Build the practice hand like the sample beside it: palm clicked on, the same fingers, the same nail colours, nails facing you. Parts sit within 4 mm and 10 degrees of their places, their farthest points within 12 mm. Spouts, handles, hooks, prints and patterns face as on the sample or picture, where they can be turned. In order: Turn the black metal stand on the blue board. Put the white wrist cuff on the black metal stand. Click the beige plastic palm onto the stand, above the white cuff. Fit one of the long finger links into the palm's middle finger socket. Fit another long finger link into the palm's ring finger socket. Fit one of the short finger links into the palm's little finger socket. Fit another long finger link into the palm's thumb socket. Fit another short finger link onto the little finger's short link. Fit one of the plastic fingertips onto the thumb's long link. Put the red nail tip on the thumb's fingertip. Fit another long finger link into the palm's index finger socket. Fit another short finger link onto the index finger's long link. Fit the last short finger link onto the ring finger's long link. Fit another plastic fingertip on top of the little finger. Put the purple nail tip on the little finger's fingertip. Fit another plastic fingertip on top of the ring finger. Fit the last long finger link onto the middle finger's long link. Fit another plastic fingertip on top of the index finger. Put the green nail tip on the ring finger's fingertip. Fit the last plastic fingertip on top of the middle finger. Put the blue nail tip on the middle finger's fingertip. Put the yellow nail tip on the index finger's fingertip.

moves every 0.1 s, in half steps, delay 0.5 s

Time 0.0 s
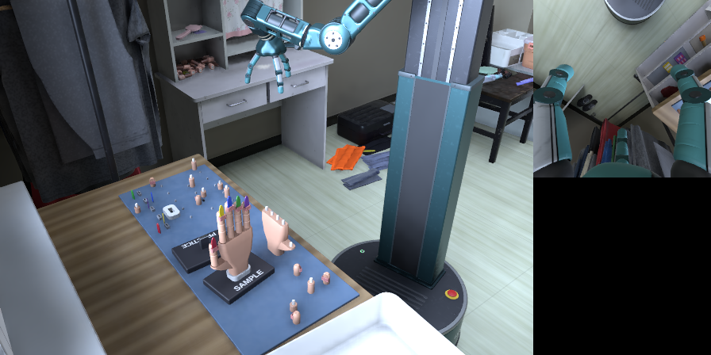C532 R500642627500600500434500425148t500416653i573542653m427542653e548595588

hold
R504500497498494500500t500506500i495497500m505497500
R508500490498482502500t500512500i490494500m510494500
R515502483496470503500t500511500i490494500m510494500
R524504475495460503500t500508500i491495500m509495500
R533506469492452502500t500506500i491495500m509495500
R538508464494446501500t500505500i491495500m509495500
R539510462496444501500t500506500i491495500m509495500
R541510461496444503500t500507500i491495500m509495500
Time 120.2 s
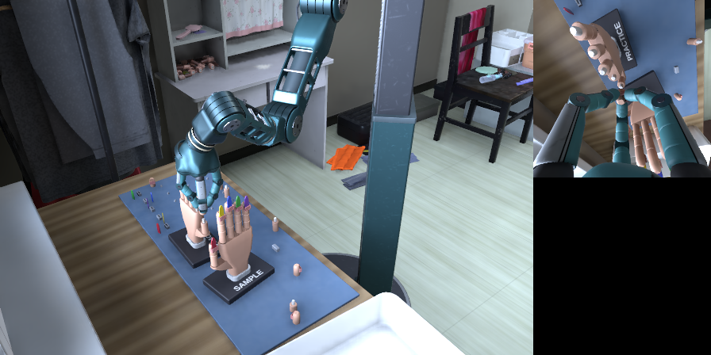C532 R459652466499600499595500468010t500487651i511506651m488507652e505625512

Rm525483481
Rm525483481
Rm525483481
R500502500m525483481
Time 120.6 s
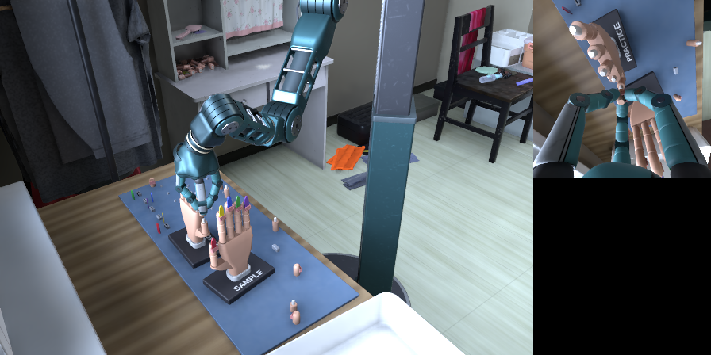C532 R459653466500600500595500468010t500487651i511506652m488507652e505625511

R500508500500502502500m525483481
R500512500m525483481
R500512502m525483481
R500512502500502500500m525483481
R500516500m525483481
R500518500m525483481
R500514500m525483481
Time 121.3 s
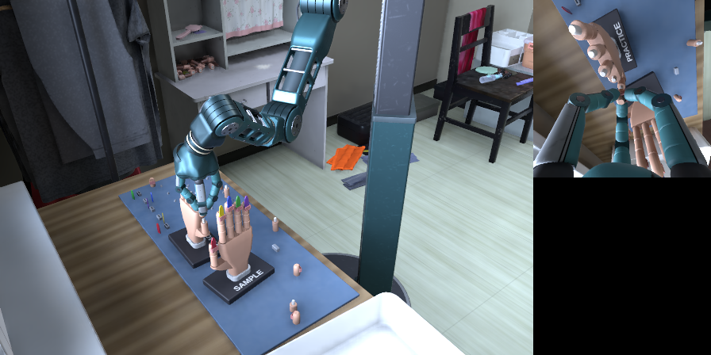C532 R459654465500600500595500468010t500487651i511506652m488507652e505625512

Rm525483481
Rm525483481
Rm525483481
Rm525483481
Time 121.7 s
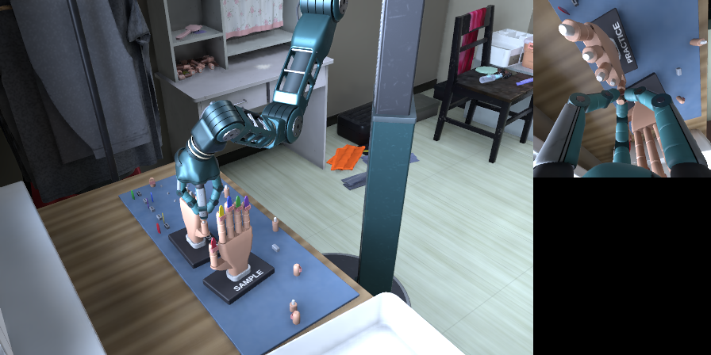C532 R459657466499600500594500467010t500487651i511506652m488507652e506626512

Rm525483481
Rm525483481
Rm525483481
Rm525483481
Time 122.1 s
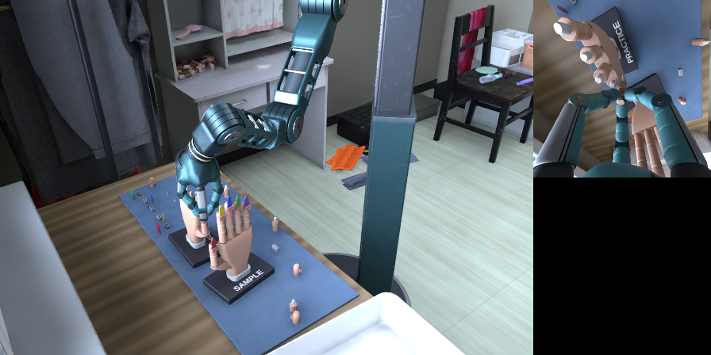C532 R459658465499600500594501467010t500487651i511506652m488507652e506626512

R500512502m525483481
R500518500m525483481
R500520500m525483481
R500520500m524483481
Rm524483481
R500520500m524483481
Ri474485481
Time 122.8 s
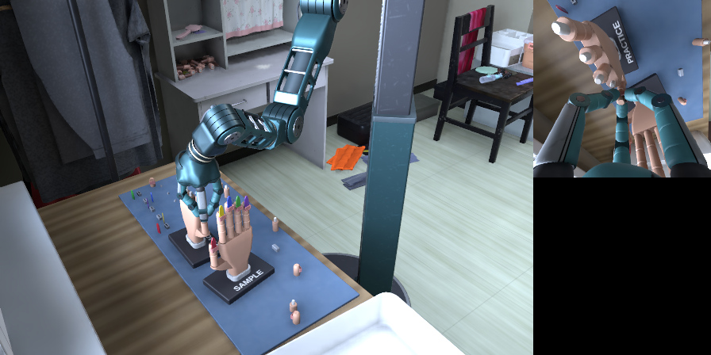C532 R459659466499600500594501467010t500487651i511506651m488507652e506627513

hold
hold
R500508500t500510495i486492492m514492492
R500500500t500501500i499500500m501500500
R500498500t500499500i501500500m499500500
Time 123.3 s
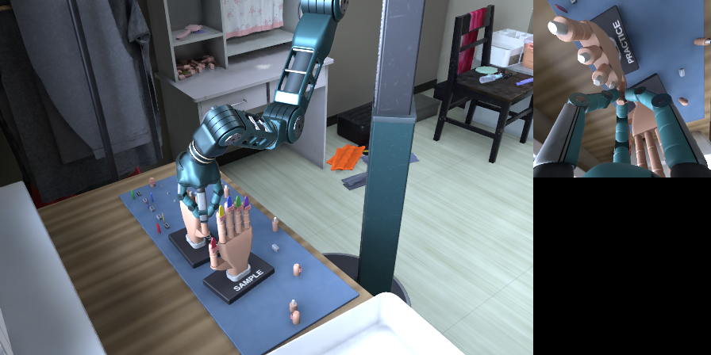C532 R459659465499600499594501467010t500487651i511506651m489507651e506627513

R500496500t500499500i501501500
R500480500t500498499i501501499m499501499
R498462500500498500500
R486446501500490500500
R468446502500484500500t500499501i502501501m498501501
R437468502500478500500t500498501i503502501
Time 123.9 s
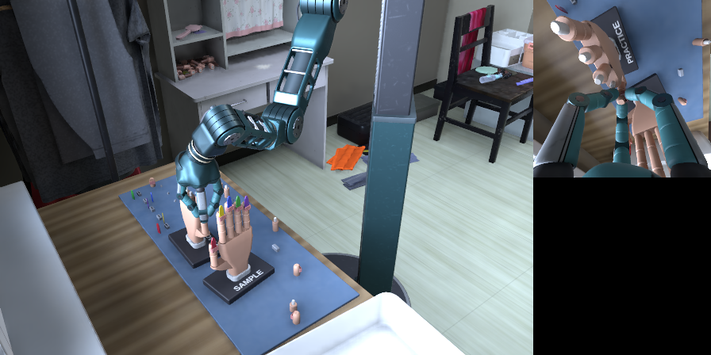C532 R459658465499600500594501467013t500485652i513507652m487508652e506627513

R411496505500472500500t500498501m498501501
R405520517500468500500
R412536528500468500500
R427552545500470500500
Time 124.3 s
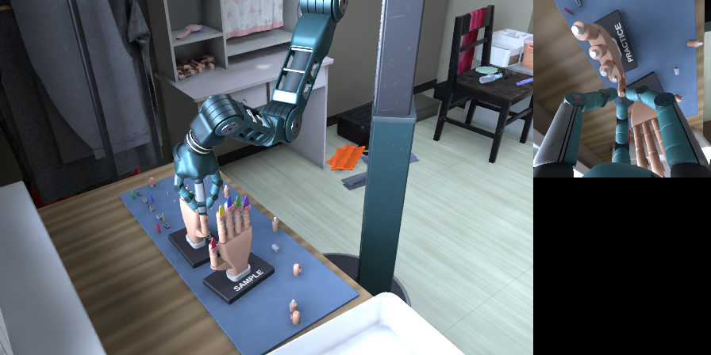C532 R458651465499600500595501470016t500483651i514508651m486508651e504624511

R446560558498470500500
R462568567498470500500
R471568569498470500500
R478564562498472500500
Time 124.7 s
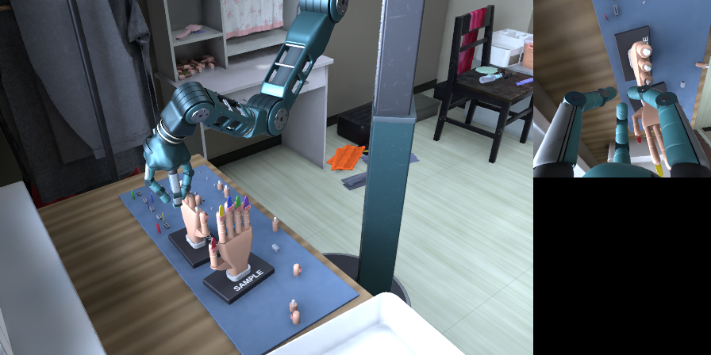C532 R442649467500600500599500489021t500481652i516509652m484509652e495620512

R484558552500476502500
R489548537500484502500
R493538524500490500500
R496526511500494500500
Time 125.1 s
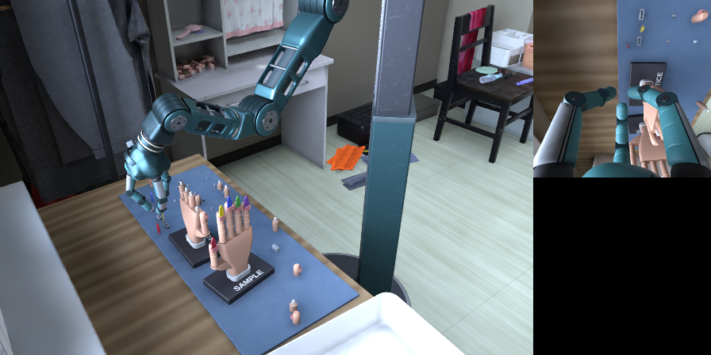C532 R429661479500600500599500512021t500481652i516510652m484509652e491626523

R501518504
R500508500
hold
hold
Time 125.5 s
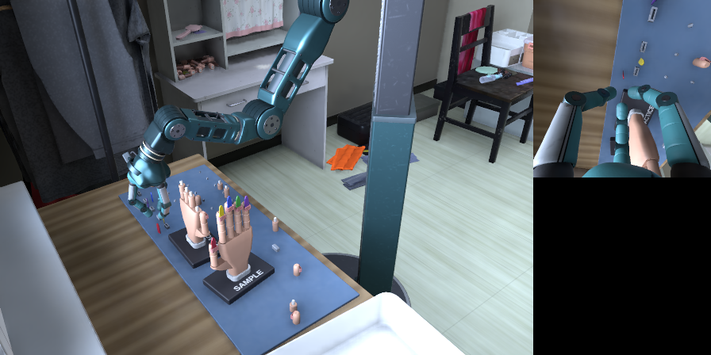C532 R425674490500600500596500529021t500481652i517510652m484509652e493633533

hold
hold
R498512500500504500500t500501500i499499500m501500500
R498526498500506500500t500502499i496498498m504498498
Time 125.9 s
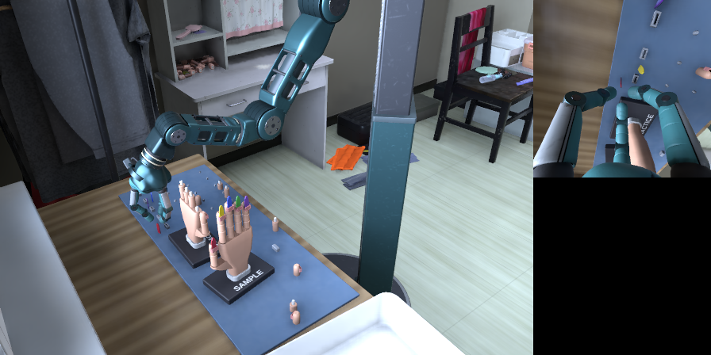C532 R425678492500600500595500532021t500481652i517510652m484509652e494634535

R500530498t500501500i499499500m501499500
R500528500i499499500
R500520500t500501499i498499499m502499499
R500514502t500501501i499500501m500500501
Rt500501500i499499500m501500500
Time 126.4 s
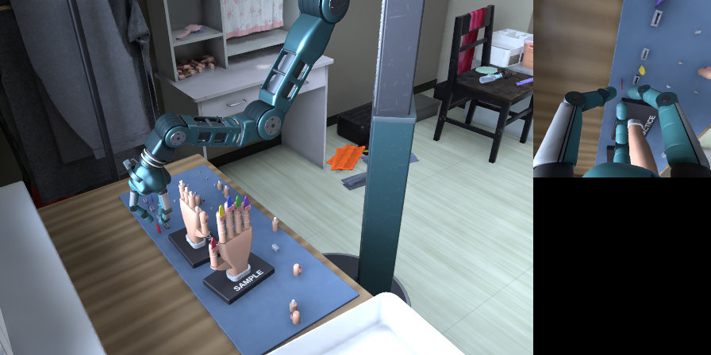C532 R424680491500600500595500530020t500482652i516509652m484509652e494634535

Rt500501500i498499499m502499499
R500500500t500499500i499500500m500500501
Rt500502499i497498499m503498499
hold
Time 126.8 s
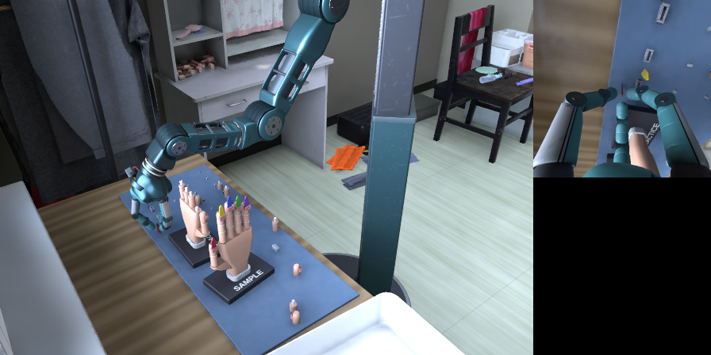C532 R424685491500600500596500529016t500483651i514508651m486508651e494635535

Rt500499500i501500500m501500500
Rt500501500i499499499m502499499
Rt500499501i502501501m498501501
Ri499499500m501500500
Rt500500501i501501502m499500502
Rt500504501i498499501m502499501
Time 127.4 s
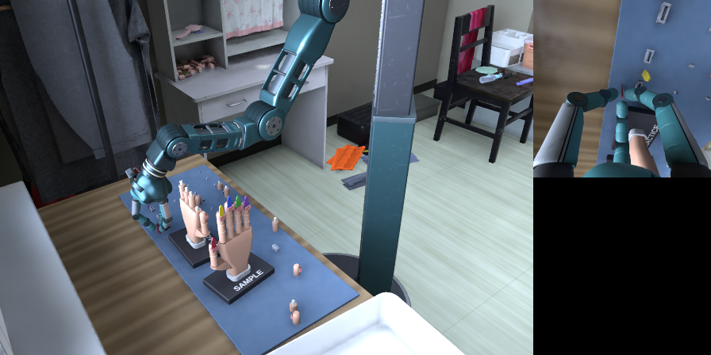C532 R424685491500600500596500529011t500485651i511506651m489506651e494635535

Ri497498501m503498501
Rt500505500i496498500m505497500
Rt500506500i495497500m505497500
Rt500506500i495497500m505497500
Rt500501499i498499499m502499499
Rt500504497i494497496m506497496
Rt500507495i490494493m510494493
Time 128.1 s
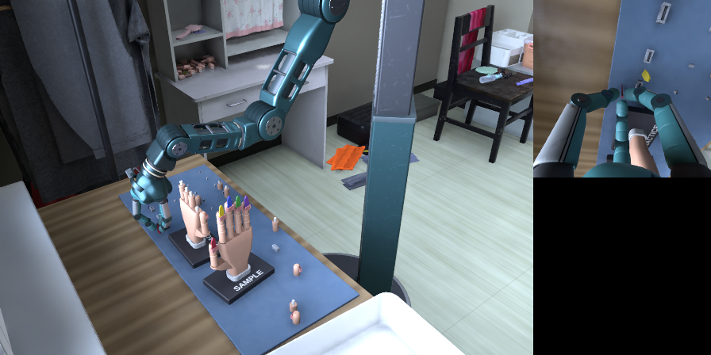C532 R424685491500600500596500529008t500487653i511506653m490506653e494635535

Rt500509495i489493492m511494492
Rt500507496i491495494m506496496
Rt500505497i493496496m504498498
hold
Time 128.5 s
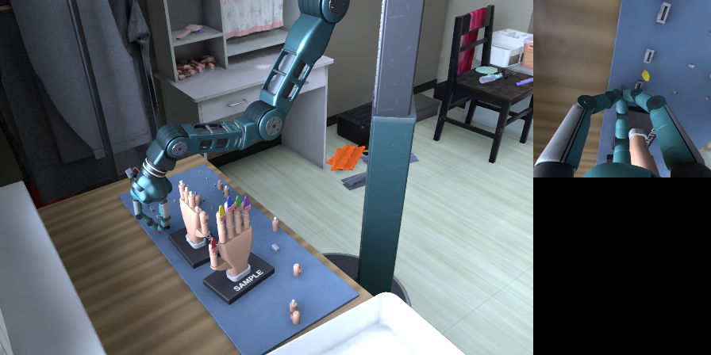C532 R424685491500600500596500529001t500491654i508505654m493504654e494635535

hold
R500480500
R500460498
R505440485500502500500
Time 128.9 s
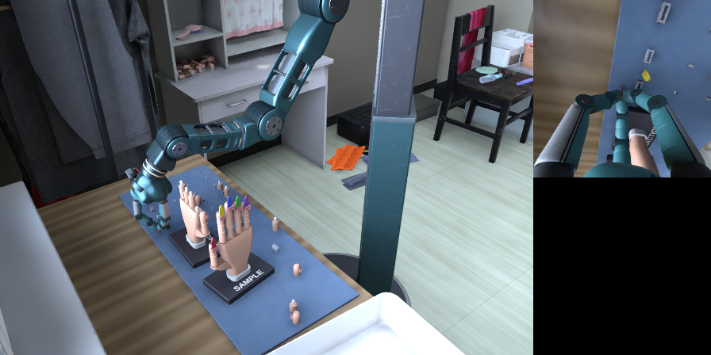C532 R424685491500600500596500529000t500491652i507504652m496502651e494635535

R512430469500506500500
R519424451500508500500
R525426440500510498500
R528428433500510498500
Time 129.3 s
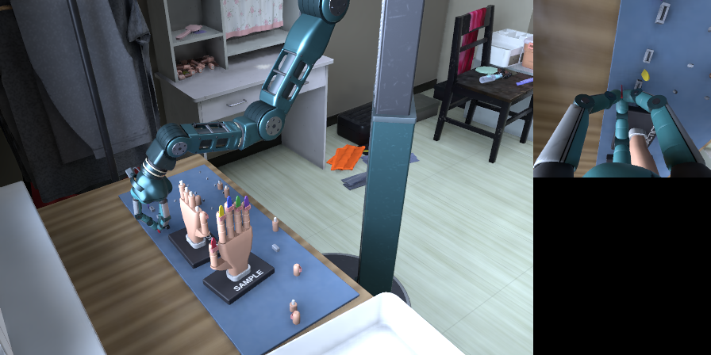C532 R424684491500600500596500529000t500491652i507504652m496503651e494635535

R534430434500510500500
R545434440500510500500i493495496m504498498
R559438448500510500500i493495496
R576450462502510500500i493494496
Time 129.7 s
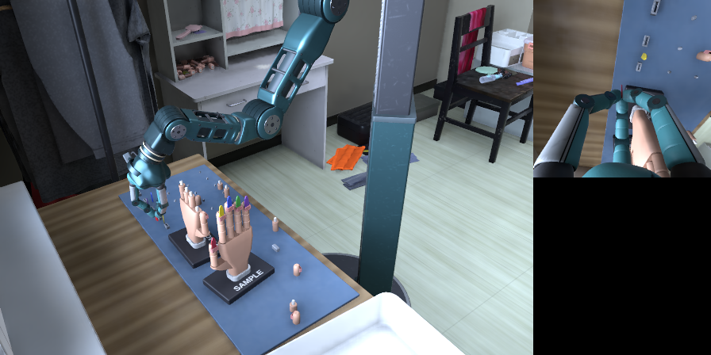C532 R427670485500600500597500526000t500491652i507504652m496503651e493631530

R585466477502508500500i493494496
R586480489500508500500t500506497i493494495m504497497
R577490497500508498500t500507497i492493494m505497497
R559502500502506498500t500508496i491493493m506496496
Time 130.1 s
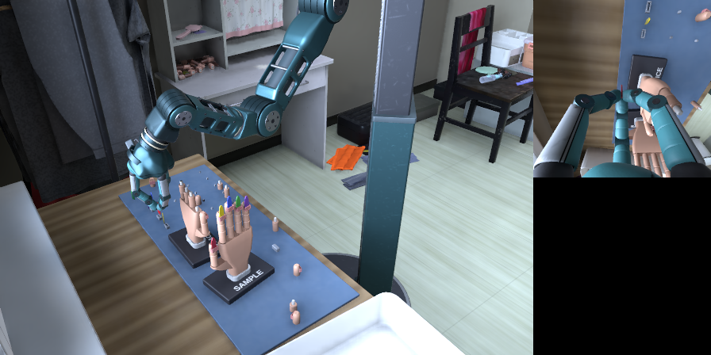C532 R434654471500600499598500518000t500491652i507504652m496503651e493624519

R541512500i490492493m507496496
R520516498t500507497i492493495m505497497
R506512499t500506497i494494496m503498498
R500506500i494494495
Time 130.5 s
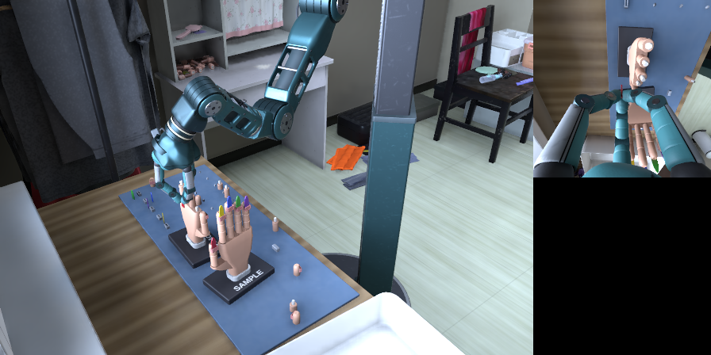C532 R452646465499600500599501511000t500491652i507504652m496503651e500624513

Ri493494495
R500500500500502500500i493494495
R500500500i493494495
Ri493494495
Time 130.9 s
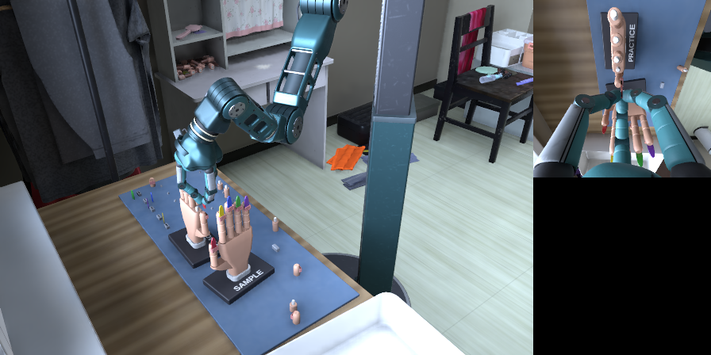C532 R461648465500600500600500509000t500491652i507504652m496502651e506627514

Ri493493495
Ri493493495
Ri493493495m503498498
Ri493493495
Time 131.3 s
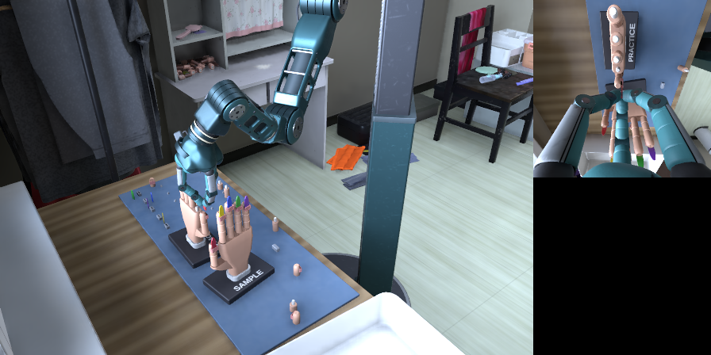C532 R461649465500600500600500508000t500491652i507504652m495503651e506628514

R500506502498498500500i493493496m503498499
R498510502498496500500i493493496
R498510500i493493495
R498508498500498500500i493493495m503498498
Ri493493495
R500504500i493493495
R500506500i493493495
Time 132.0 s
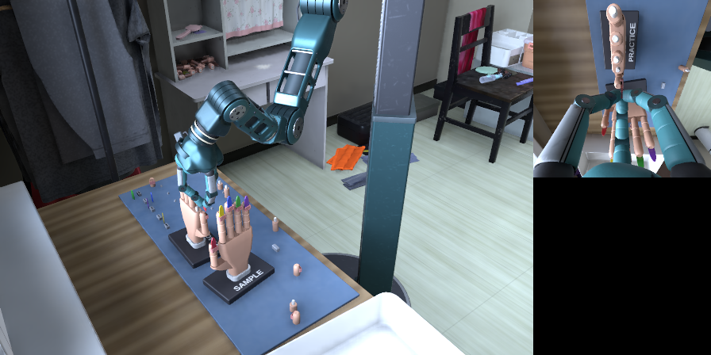C532 R461650465500600500600500509000t500491652i507504652m495503652e506628514

R500508500i493493495
Ri493493495
Ri493493495m502498499
Ri493493495
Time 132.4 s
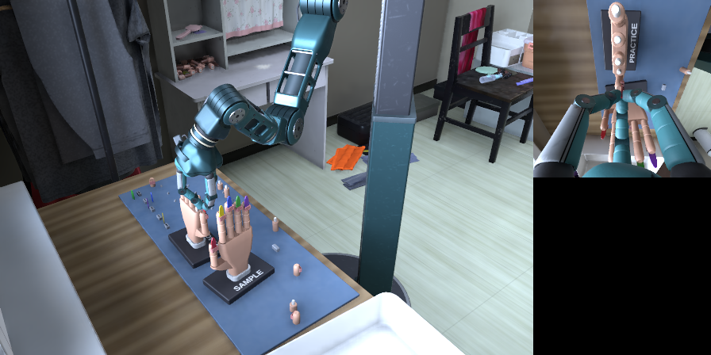C532 R461651465500600500599500510000t500491652i507504652m495503652e506629515

Ri493493495
Ri493493495
Ri493493495
Ri493493495
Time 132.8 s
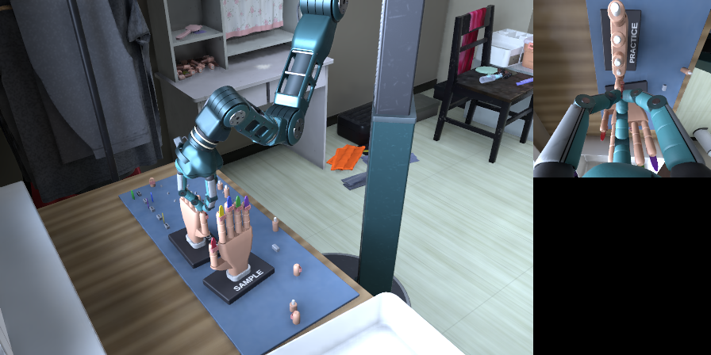C532 R461652465500600500599500510000t500491652i507504652m495503652e506629515

Ri493493495
R500502500t501507496i492492494m504497497
R500506502t501508496i491491493m505496497
R500512502t501508496i491491493m505496497
R498514502t501508496i491491493
R498514502t501510495i490490492m506496496
Rt501511494i488489491m508495494
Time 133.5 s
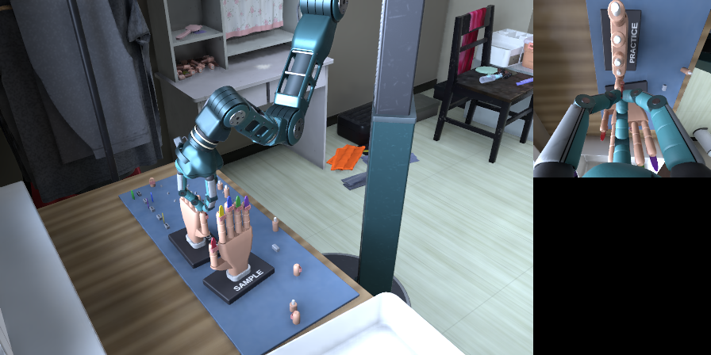C532 R461652465500600500599500510000t500491652i507504652m495503652e506629515

R500510502t501511494i487489491m510494494
Rt501511494i487489491
Rt501511494i488489491m509494495
Rt501508496i490491493m507496496
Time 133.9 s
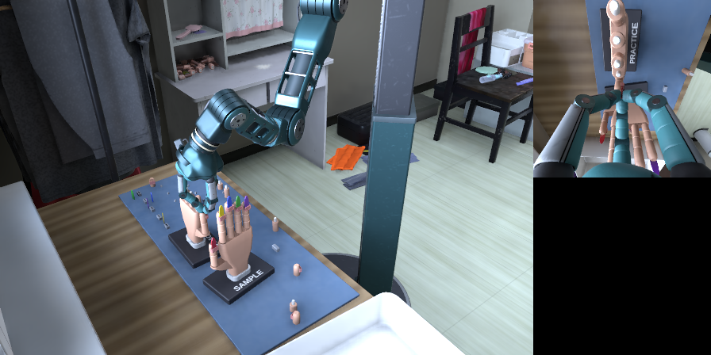C532 R461654465500600499599500510000t500492652i506504651m496503651e507630516

R498504502t500503499i497497498m502498499
R498500502t500499500i501500500m499500500
Rt500499500m499501500
Rt500498499i501501499m498501499
Rt500498500i502501500m498501500
R500498500t500494500i505503500m493504500
